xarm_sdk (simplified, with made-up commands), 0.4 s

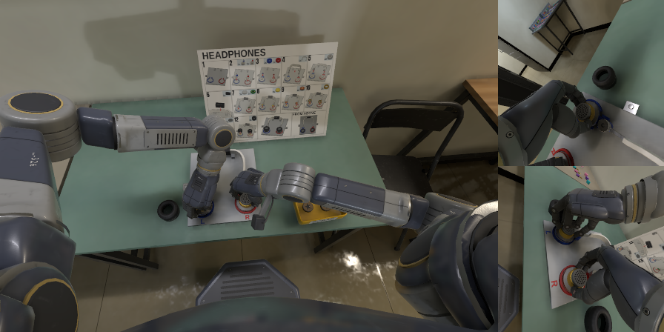R 342 -20 842, 0 0 -100, 61 79 0, 36, tips 15 21 124, 24 71 125, 6 72 125, -10 43 56, -22 42 51. L 342 112 843, 0 -1 -100, 83 -56 0, 35, tips 16 -22 124, 24 -72 125, 6 -72 125, -10 -42 56, -22 -42 51. Base. Head -5 60. Camera 100 -7 1455, 50 -4 -87, -9 -100 0
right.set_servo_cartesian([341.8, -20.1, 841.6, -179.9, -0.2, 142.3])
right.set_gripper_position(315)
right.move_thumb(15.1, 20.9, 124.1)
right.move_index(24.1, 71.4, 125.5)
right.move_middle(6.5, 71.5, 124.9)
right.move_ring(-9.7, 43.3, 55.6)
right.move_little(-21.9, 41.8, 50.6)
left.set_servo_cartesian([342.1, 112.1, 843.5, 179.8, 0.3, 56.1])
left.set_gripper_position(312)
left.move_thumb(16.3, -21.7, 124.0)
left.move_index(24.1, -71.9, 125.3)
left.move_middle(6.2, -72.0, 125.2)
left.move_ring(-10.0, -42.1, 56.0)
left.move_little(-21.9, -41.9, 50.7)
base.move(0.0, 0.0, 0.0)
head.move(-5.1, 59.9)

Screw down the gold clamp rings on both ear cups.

right.set_servo_cartesian([342.0, -20.7, 841.1, -179.9, 0.0, 126.0])
right.set_gripper_position(185)
right.move_thumb(18.2, 41.6, 119.1)
right.move_index(22.7, 59.7, 122.4)
right.move_middle(5.5, 62.1, 121.8)
right.move_ring(-9.8, 43.5, 55.5)
right.move_little(-21.5, 41.8, 50.6)
left.set_servo_cartesian([341.7, 111.9, 842.2, 179.8, 0.3, 40.6])
left.set_gripper_position(181)
left.move_thumb(17.3, -40.7, 119.5)
left.move_index(22.6, -62.2, 123.3)
left.move_middle(6.0, -62.2, 121.9)
left.move_ring(-10.5, -41.6, 56.7)
left.move_little(-21.6, -42.0, 50.6)
head.move(-5.1, 59.8)
